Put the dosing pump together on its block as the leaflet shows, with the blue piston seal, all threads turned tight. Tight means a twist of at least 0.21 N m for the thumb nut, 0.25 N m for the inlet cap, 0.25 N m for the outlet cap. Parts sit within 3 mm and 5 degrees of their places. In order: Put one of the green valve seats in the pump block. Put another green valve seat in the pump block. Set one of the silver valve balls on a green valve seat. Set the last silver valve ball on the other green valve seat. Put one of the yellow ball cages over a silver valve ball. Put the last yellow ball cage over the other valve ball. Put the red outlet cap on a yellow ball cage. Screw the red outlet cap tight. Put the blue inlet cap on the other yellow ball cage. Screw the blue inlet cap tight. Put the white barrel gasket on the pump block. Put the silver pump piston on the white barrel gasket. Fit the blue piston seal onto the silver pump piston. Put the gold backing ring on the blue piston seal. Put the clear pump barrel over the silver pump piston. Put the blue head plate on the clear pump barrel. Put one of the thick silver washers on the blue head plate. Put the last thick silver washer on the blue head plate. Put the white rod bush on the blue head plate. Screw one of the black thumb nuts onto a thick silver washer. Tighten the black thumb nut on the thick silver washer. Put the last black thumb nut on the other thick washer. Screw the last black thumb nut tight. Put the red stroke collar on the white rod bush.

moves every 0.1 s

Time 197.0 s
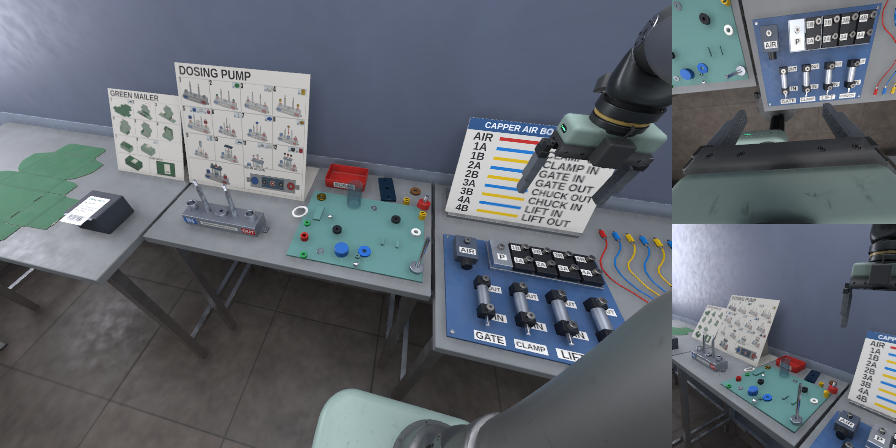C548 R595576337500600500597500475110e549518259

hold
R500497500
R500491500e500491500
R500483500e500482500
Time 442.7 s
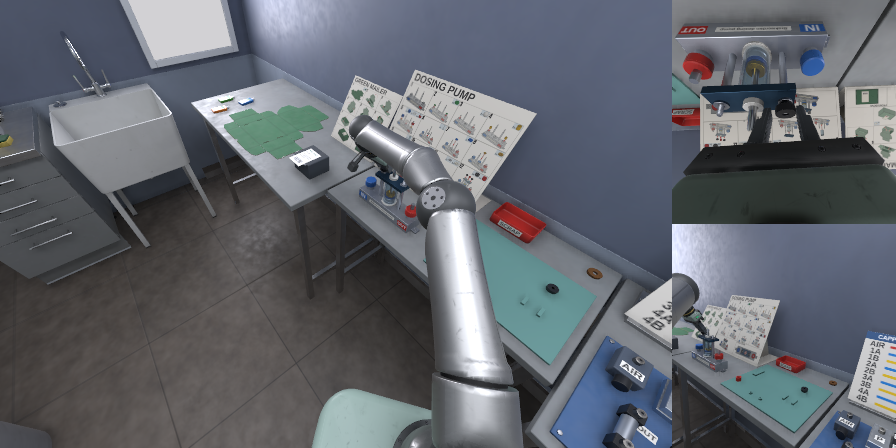C548 R543639445542582539433499574035e548582336

R510500513
R499500509
R487500499
R484500490
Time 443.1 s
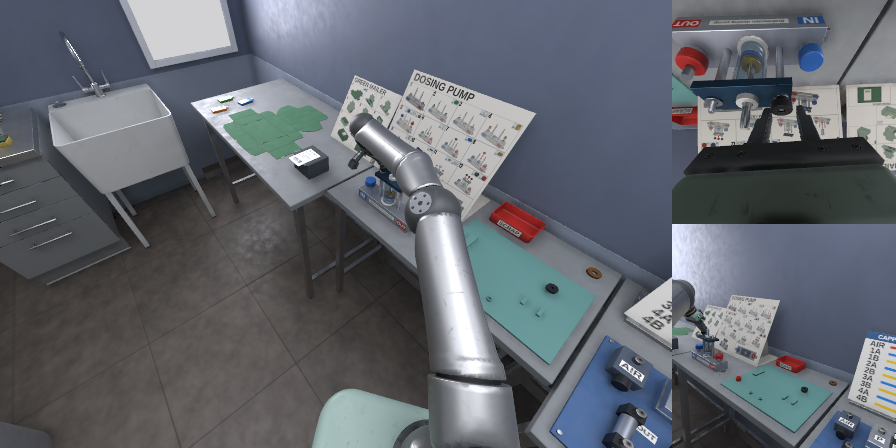C548 R542639446543582538433500574035e543587338

R487500492
R493500497
hold
hold
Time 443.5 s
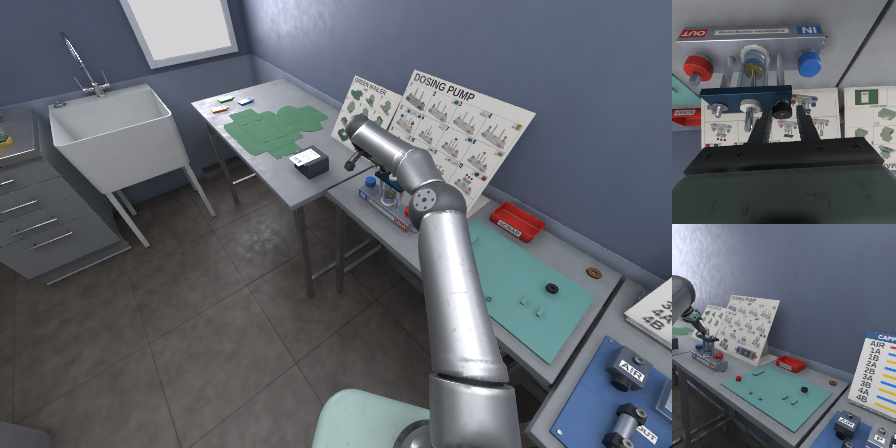C548 R540639445543582538433500575035e544584337

R501500498
R506501495
R513500501
R515499510
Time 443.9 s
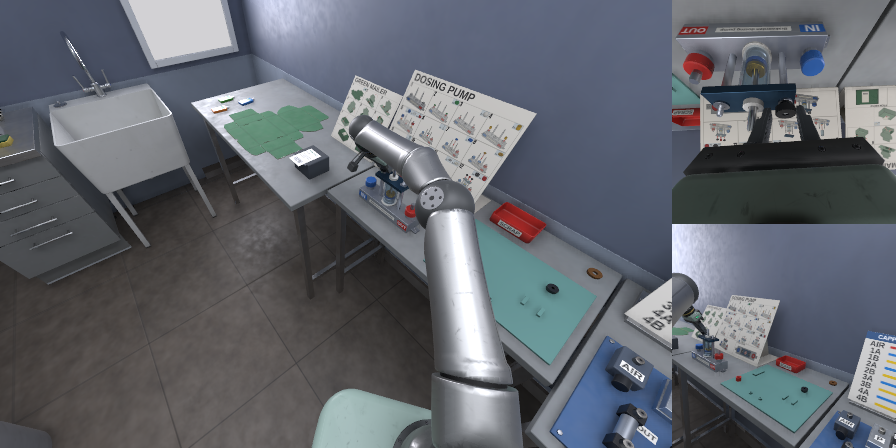C548 R542639444542582539433500574035e547582336

R510500513
R498500509
R487500499
R485500489
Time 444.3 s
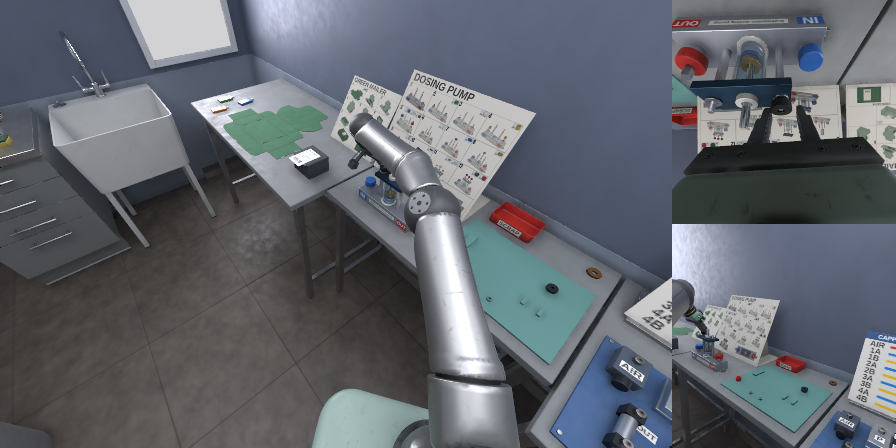C548 R542639446543582538433500574034e543587338

R491500488
R501500491
R512501500
R515500510
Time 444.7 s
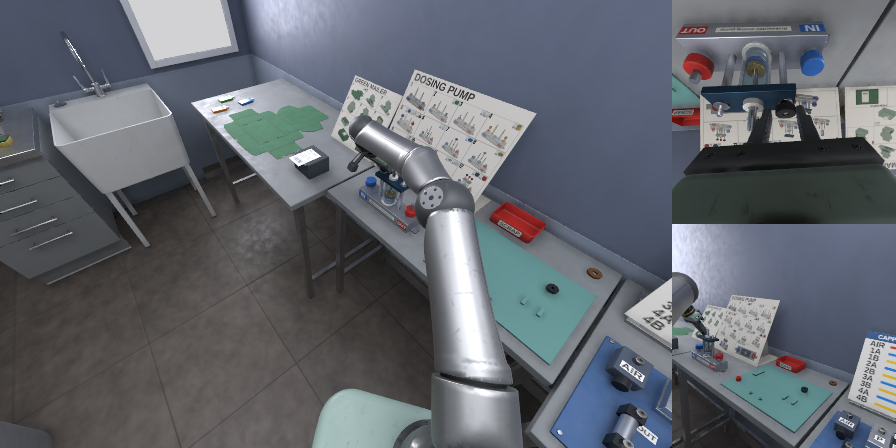C548 R542639444542582539433499574035e547582336

R510500513
R499500509
R487500499
R485500490e505491498
